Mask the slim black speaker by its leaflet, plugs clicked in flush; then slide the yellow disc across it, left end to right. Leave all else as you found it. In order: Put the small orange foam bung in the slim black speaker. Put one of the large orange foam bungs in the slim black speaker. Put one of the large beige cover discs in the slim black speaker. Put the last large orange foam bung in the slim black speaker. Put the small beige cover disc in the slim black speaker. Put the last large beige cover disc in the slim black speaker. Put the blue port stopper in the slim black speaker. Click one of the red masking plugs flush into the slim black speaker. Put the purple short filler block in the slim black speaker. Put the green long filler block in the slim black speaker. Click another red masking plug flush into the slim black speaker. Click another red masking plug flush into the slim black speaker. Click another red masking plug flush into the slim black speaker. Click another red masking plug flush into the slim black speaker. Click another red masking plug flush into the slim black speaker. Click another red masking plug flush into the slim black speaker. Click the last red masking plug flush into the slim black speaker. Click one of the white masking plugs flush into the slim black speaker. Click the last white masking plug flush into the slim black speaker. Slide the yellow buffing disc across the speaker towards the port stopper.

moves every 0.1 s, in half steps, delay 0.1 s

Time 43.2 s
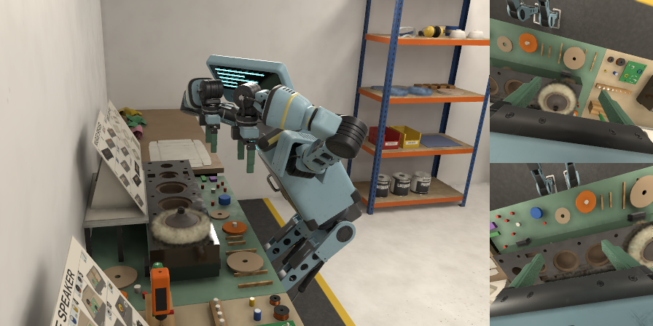C520 R471632653499600500524500403110e447605721 L504620577501600500524500403110e573587552

hold
E490502
E465506
E432512
E400518
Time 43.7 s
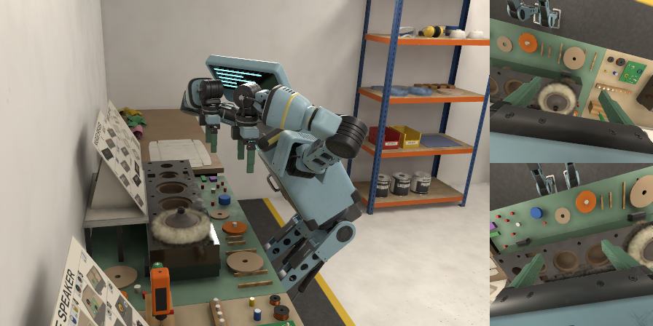C520 R471632653499600500524500403110e447605721 L504620577501600500524500403110e573587552

E382522
E380522
E396519
E428513
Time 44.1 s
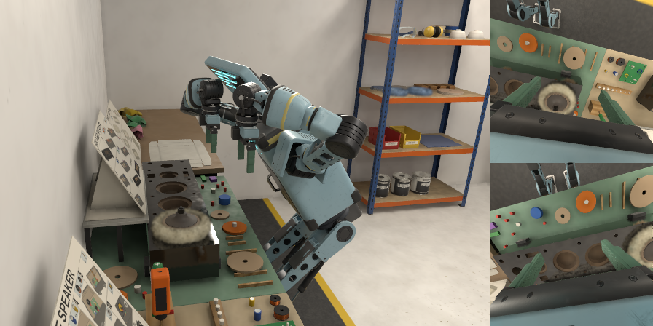C520 R471632653499600500524500403110e447605721 L504620577501600500524500403110e573587552

hold
hold
hold
hold
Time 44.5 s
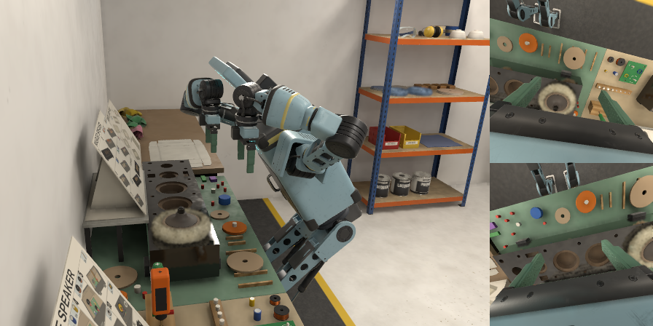C520 R471632653499600500524500403110e447605721 L504620577501600500524500403110e573587552

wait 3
R500494500 L500494500
R500482500e501494494 L502482500e505478505
R502464500500500502500e502484492 L502466500e509460506
R502452500e504472493 L502452500500500502500e508448508
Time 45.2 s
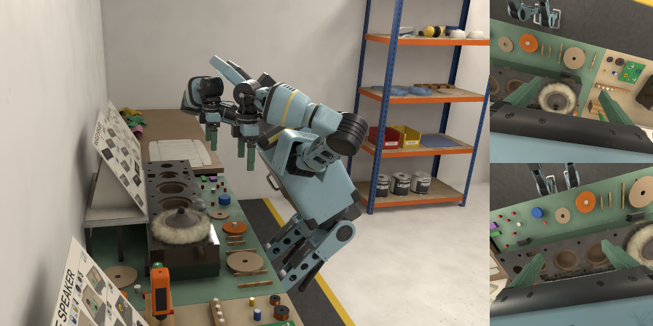C520 R471629653499600499524500403110e448604721 L505617577501600500524500403110e573586553

R502446500e508464494 L502444500e508444510
R500448500e507462496 L500448500e506446510
R500456500e507464498 L500456500e504450507
R500462500e506466499 L500462500e505452505
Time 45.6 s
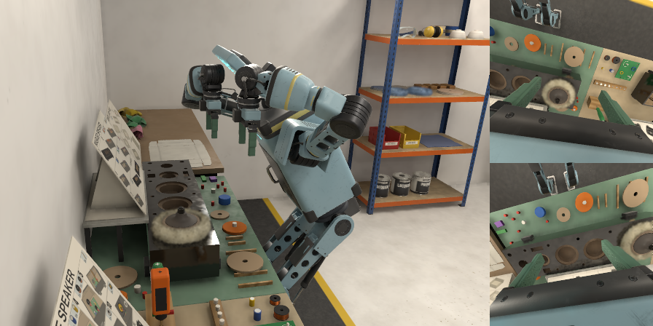C520 R472617653499600499524500403110e449596719 L505605577500600500524500403110e575574555

R500460500e506466499 L500460500e505452505
R498464500e506470499 L498464500e503452505
R498478500e504478501 L496476499e502456500
R498494500500500498500 L496494499500500498500e499474498
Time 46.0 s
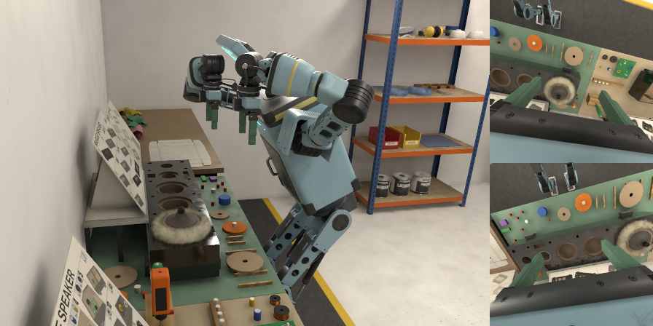C520 R472609653499600499524500403110e450589719 L505597577500600500524500403110e576563556

R498502500
hold
hold
L502496500
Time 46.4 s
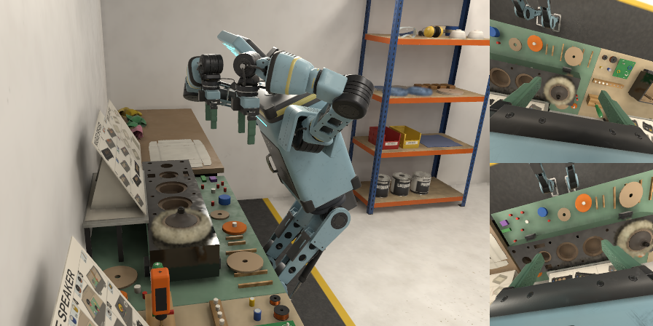C520 R471609653500600500524500403110e450588719 L504597577501600500524500403110e575560556

B501500500
B510500500
B525500500
B539500500
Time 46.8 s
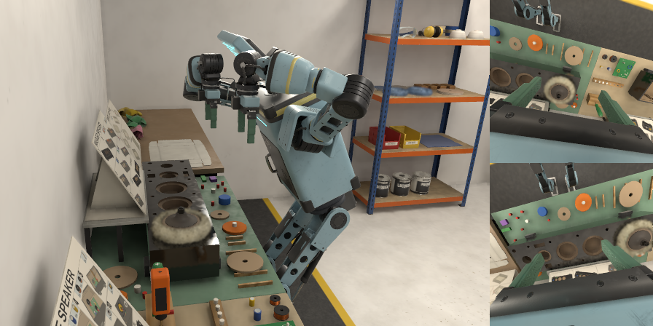C520 R470609653499600499524500403110e449588719 L503597577501600500524500403110e574560555

B544500500
B538500500
B523500500
hold
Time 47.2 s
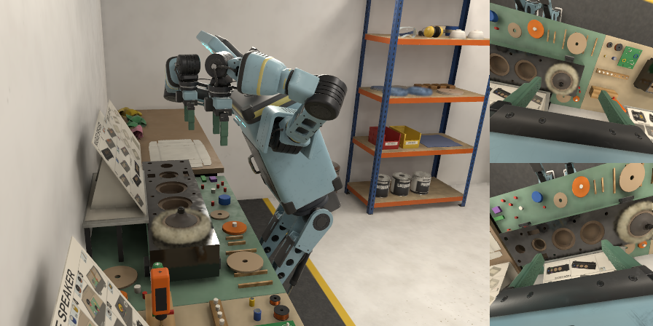C520 R450610648500600500524500403110e433588715 L483598572502600501524500403110e558560551

hold
hold
hold
hold
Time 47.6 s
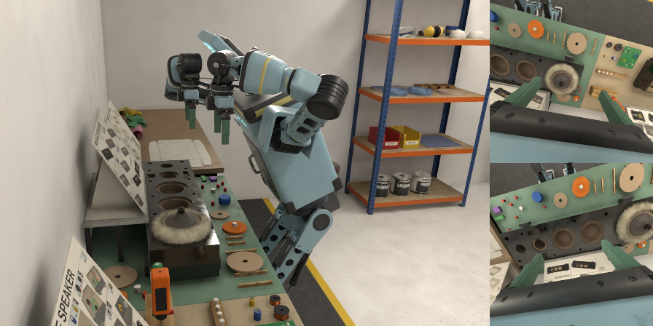C520 R453609648499600500524500403110e431588715 L486597573501600500524500403110e556560551

hold
hold
hold
hold
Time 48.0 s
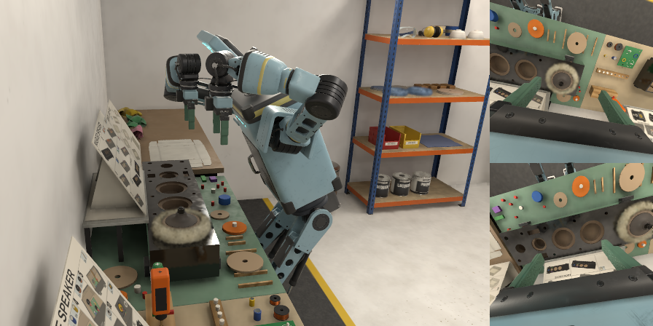C520 R452609648499600500524500403110e431588715 L485597573501600500524500403110e556560551

hold
hold
L501500496502498500500
L500500490501492502500
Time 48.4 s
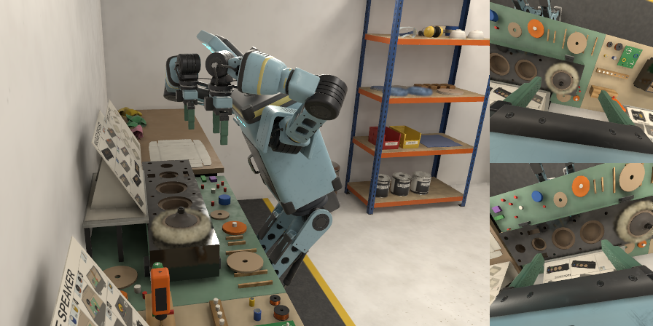C520 R452609648499600500524500403110e431588715 L485597572501600500524500403110e556560551

L498502481503486505500
L498504473507480506500
L498506467509474506500
L497508460508470508500
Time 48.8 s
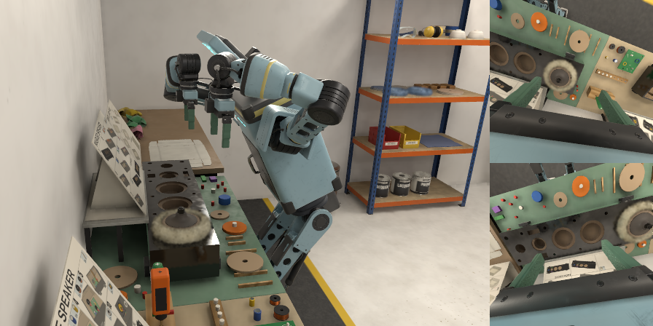C520 R452609648499600500524500403110e431588715 L484598568497600504536505407110e558563549

L497512454510466509500
L496516450514460510500e518540484
L493522445517456508500
L491530442517454506500
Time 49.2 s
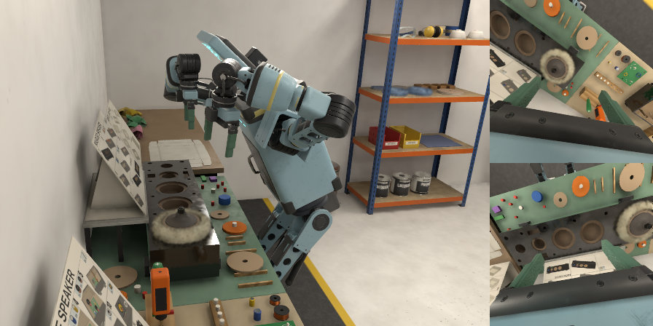C520 R452609648500600500524500403110e431588715 L483600558488599512560517421110e562571546

L489538442519454505500e508560477
L487544443522452503500e500564475
L482550446522452501500e493566476
L475556451521452499500e487568476
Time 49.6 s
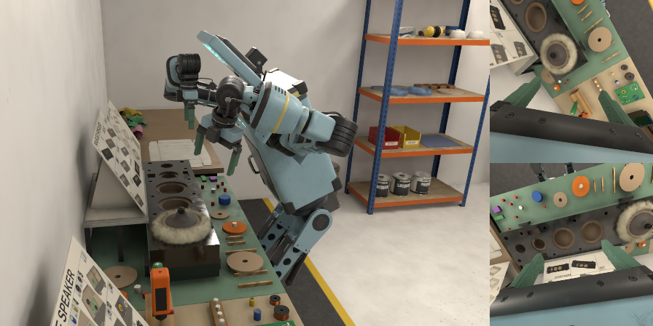C520 R452609648499600499524500403110e431588715 L481609545479595522582529451110e563584541

L469564458522454495500e477568478
L463568466522456493500e470564480
L455570473521458491500e463558483
L449566480519460488500e454550485
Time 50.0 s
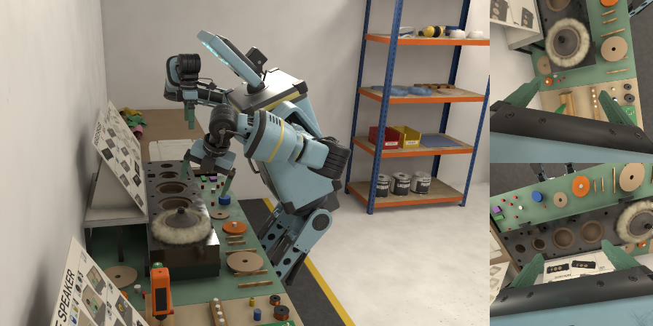C520 R452609648499600500524500403110e431588715 L473623536474592530594531487110e559598536

L445568489516462485500e448548487
Re498498500 L441564496512464484500e445540491
L440558502510466484500e440532492
L441552506506470483500e439524496
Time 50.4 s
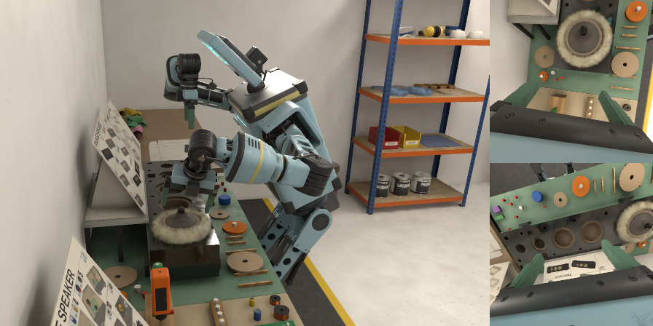C520 R452609648499600500524500403110e431588715 L461637534476591534597519518110e548609533

L440548508504472483500e435520499
L442538509500474484500e438510502
L446532510497476485500e446500503
L448526510495478488500e450494504
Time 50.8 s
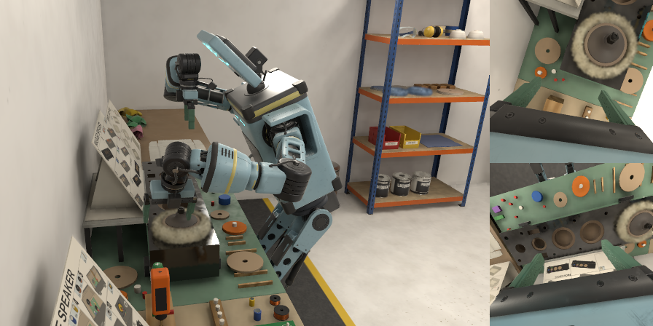C520 R452609648499600500524500403110e431588714 L448647536482593531592506538110e534613533

L453520507493480488500e451496507
L459514507490482489500e455494508
L464510506490484491500e463490508
L470506503491484494500e466488506
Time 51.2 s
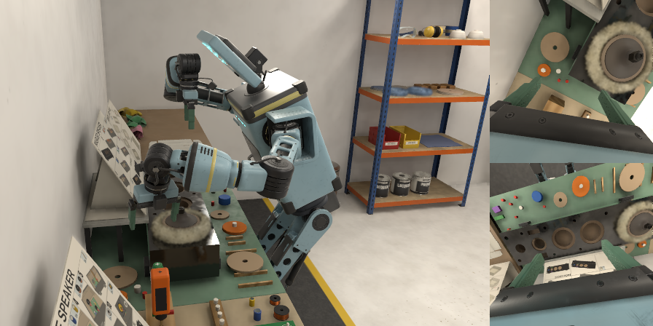C520 R452609648499600500524500403110e431588714 L438651537486596523586500551110e522612534

L475504500493488494500e476490507
L482502500493492496500
L487502501495494497500
L492500500496496499500
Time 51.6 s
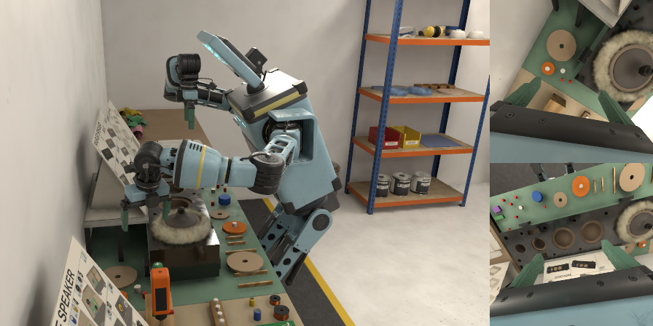C520 R452609648499600500524500403110e431589714 L433652538488598517581500558110e516610536

hold
hold
R474504523500494500500e491488537 L489506493502488500500
R448508547500486500500e489476573 L477516486502474500500
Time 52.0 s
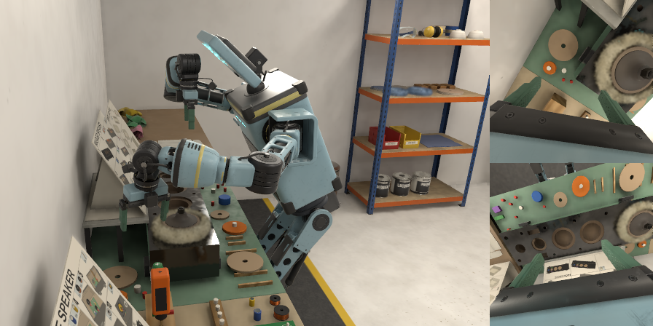C520 R451609649499600500525500403110e431588714 L432652537488598516580500560110e515610536

R431514564500482500500e490472592 L467532484501468502500
R426520567500480500460e495474596 L463544481501466504460
R424526566500480498460e502474593 L466560477503464503460
R424530566500480500460e508476588 L465568475503464505460
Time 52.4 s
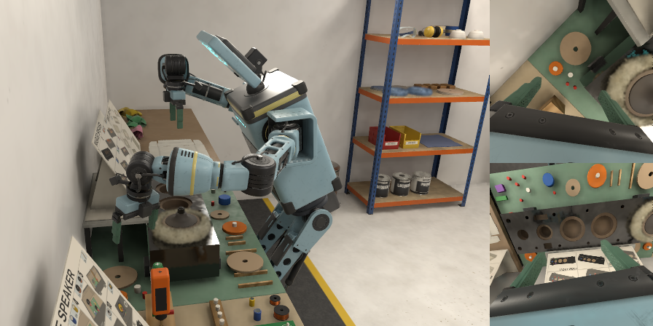C520 R436613662499600500538500407100e429583733 L425660534483598514563500578102e511612537

R424538566500480500460e509486580 L465582475501464504460
R427540565500482500460e505506571 L466590479501464504460
R427544565500482500468e499528557 L470598480501468502466
R427548563500482500500e499536555 L474598481499472504500
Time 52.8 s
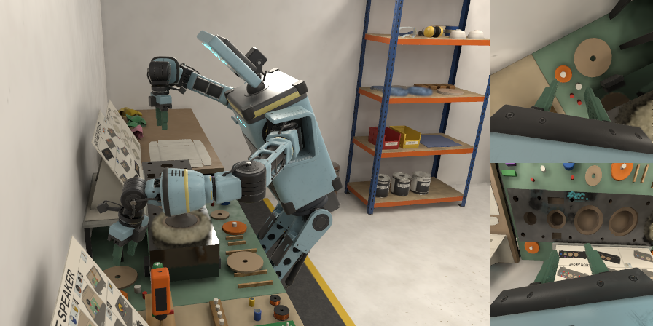C520 R420621677500600500551500414043e430581750 L418678529478597510539499592044e506618540

R430552561500482500500 L480590487500480502500
R432552562500482500500 L489572493500490502500
R432552560500482502500 L495538497500496502500
R435556558500482502500 L500514500
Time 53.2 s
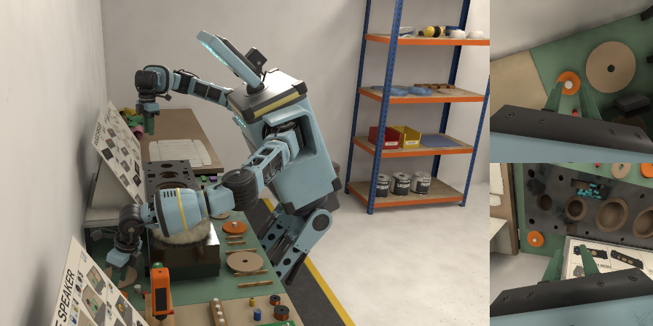C520 R404633690500600500562500422032e430590761 L414696526476597508527499596032e500626544

R435558558500482500500
R435562558500484500500e504532526
R435564556500484500500e504526519
R437566555501484502500
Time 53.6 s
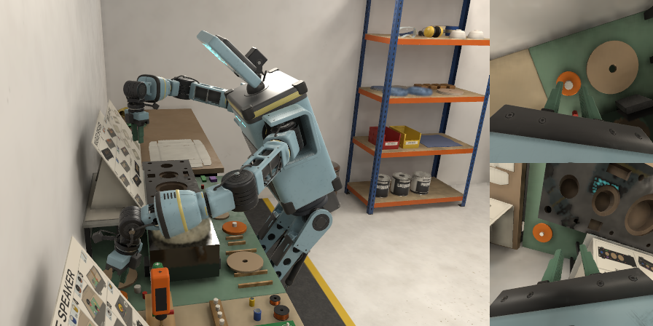C520 R392644701500600500571499430032e431598768 L414696526475597507527500596032e500627544

R440570551501484502500
R440570551500484502500
R443574550500486500500
R448578547500486500500
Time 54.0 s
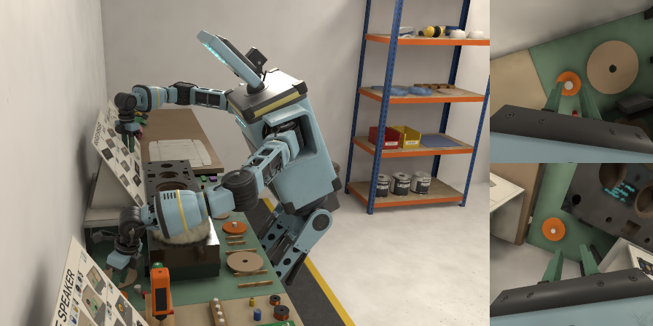C520 R377661715500600500580500440032e431605770 L414696526475597507527500596032e500627544

R451584542500488502500
R459588535500490502500
R472596522500492502500
R485600511
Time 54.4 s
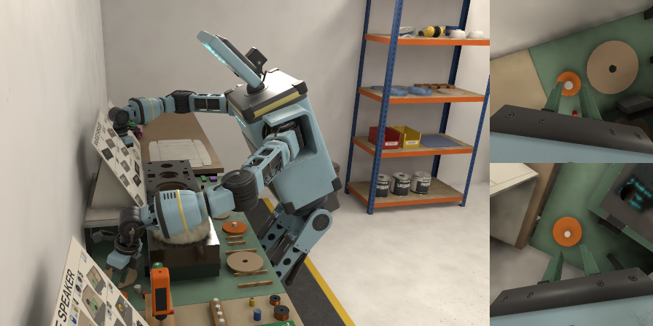C520 R367680724500600500585500447032e430614768 L414696526475597507527500596032e500627544

R493590502
R499572498
R500540498
R500512500
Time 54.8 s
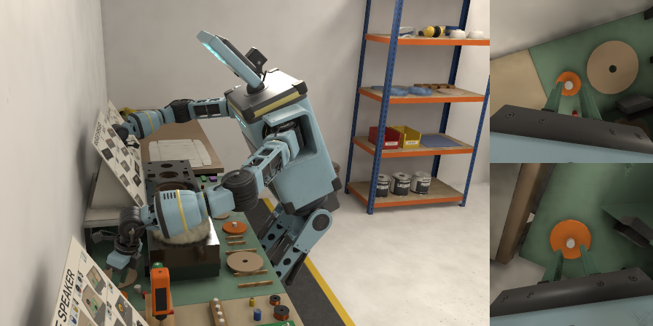C520 R366698724500600500586500448032e430624764 L414696526475597507527500596032e500627544

hold
hold
R501510504 L499512498
R504522507e500502500 L497524495498500500500
R502528507 L499532498
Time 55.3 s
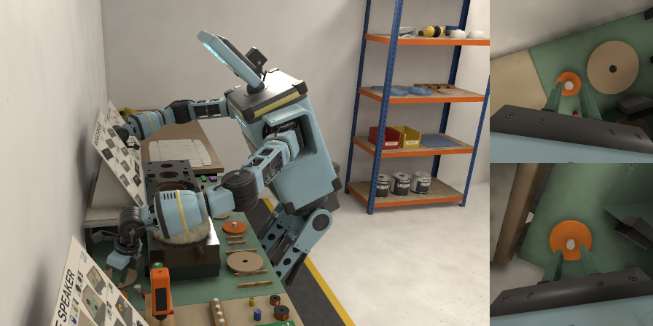C520 R366699725500600500586500448032e430625764 L414697526475597507527500596032e499627544

R500526502500498500500 L500530500
R500522498 L500524500
R498510500500500500500 L498510500
hold
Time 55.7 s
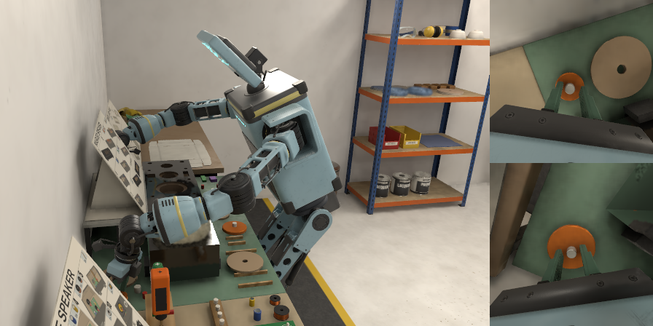C520 R366704725500600500586500449032e430627762 L414703526475597507527500596032e498630546

hold
R502500500500500500478 L500500500500500500478
hold
R500500500
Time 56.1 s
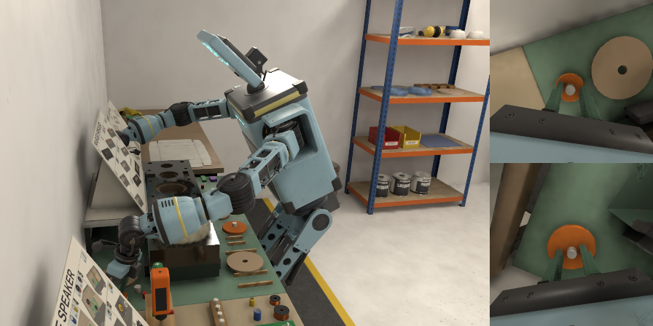C520 R366705726500600500586500449032e430627762 L414703526475597507527500596024e497630547

hold
R500496500 L500496500
R500478500 L500468502
R500462500 L501436502e515464481
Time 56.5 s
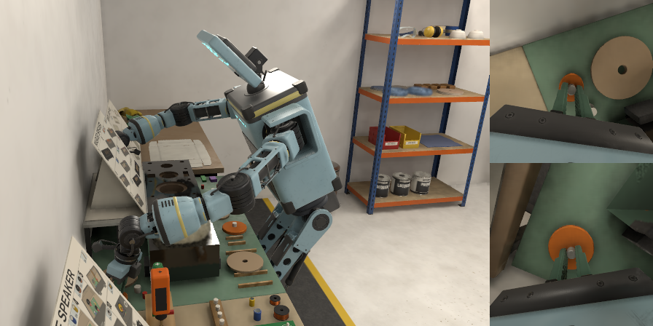C520 R366705726500600500586500449015e430627762 L414703526475597507527500596014e498630546

R500470500 L501410506500502502500e520452478
L501398515500504500500
L501392523502506500500
R500502500 L501394529502506499500
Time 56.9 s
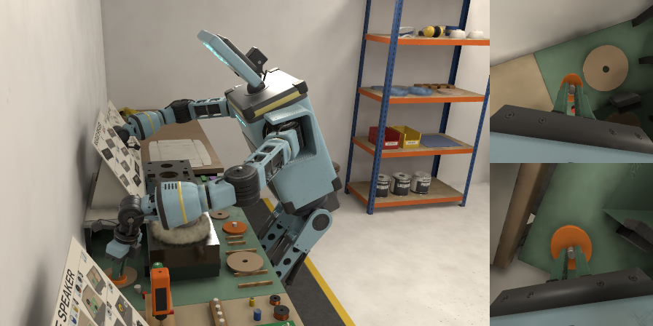C520 R366699726500600500586500449014e430624764 L414685527475597506529501596013e502621542

L502394535500508498500
L502396544500510500500
L502402552500510500500e501462496
L502408560500512498500e500460500
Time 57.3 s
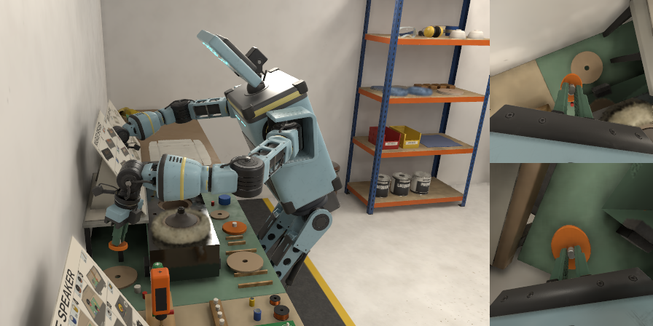C520 R366699726500600500586500449013e430624764 L414662535475597508534501594013e504614540

L502412570502516499500
L502416577502518500500
L505426583500518500500
L505436592500520498500
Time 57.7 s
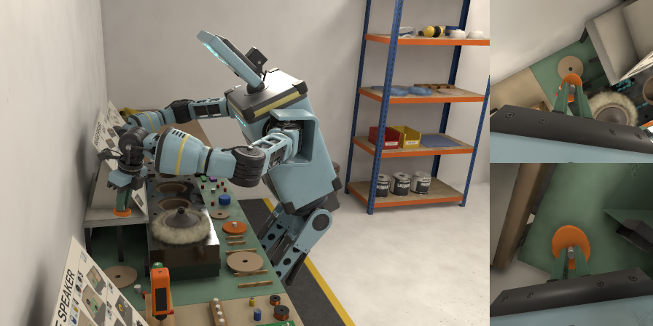C520 R366699726500600500586500449013e430624764 L415642550476597511545501589012e503606540

L505446600500522498500
R500500500 L506456604502522500500e478478513
L505468608502524500500
L507478609500526500500
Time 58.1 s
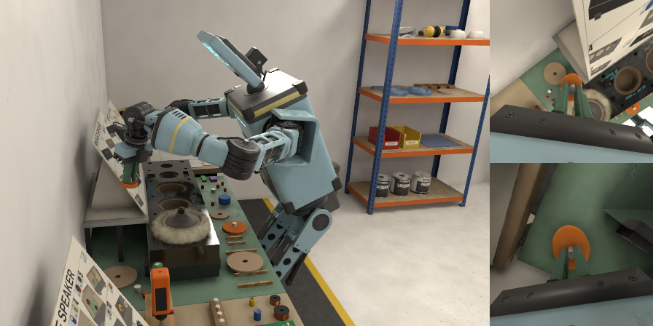C520 R366699726500600500586500449013e430624764 L416630571479597515558501581012e499601543

L506492612500526498500
L506500612502526499500
L508510613502526500500e460494529
L508516613500524500500
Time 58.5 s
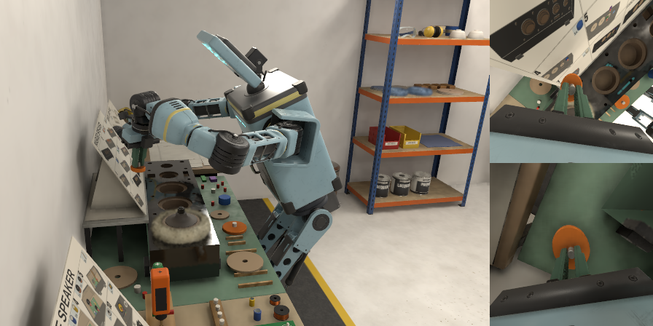C520 R366699726500600500586500449013e430624764 L418628595483597518573500568012e490600548

L508520611500524500500
L506524611502524500500
L507526609502526500500
L509530609500526500500
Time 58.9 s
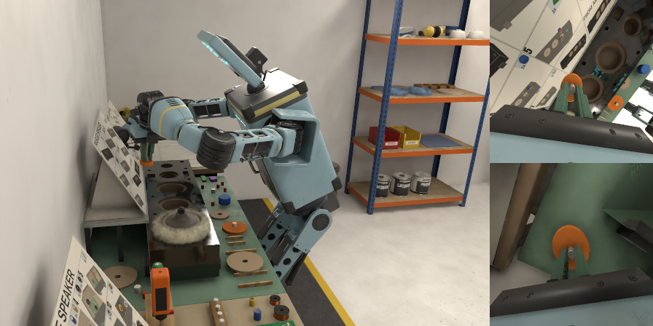C520 R366699726500600500586500449013e430624764 L419632619486597521584500554012e480601556

L509534609500524500500e451508556
L507534607500524500500e455508557
L508536605502524500500e456512563
L508540605502524500500e456516570
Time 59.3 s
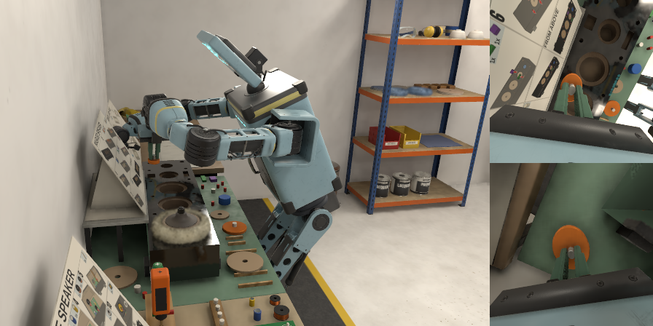C520 R366699726500600500586500449013e430624764 L421639643490597523593500537012e470603569

L506542602500522500500e460518573
L508544603500522500500e463522576
L507546600500524500500e469522577
L507552598502522500500e473526580
